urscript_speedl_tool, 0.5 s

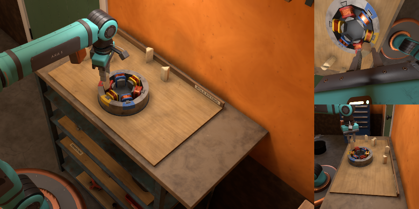R -141 1043 1039, 0 100 0, -25 0 -97, 30. Camera 1197, 4 76 65, 100 -5 0

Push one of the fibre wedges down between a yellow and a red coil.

speedl(in_tool([0.000, -0.001, 0.066, 0.03, -0.01, 0.00]), a=5)
rq_move(255)
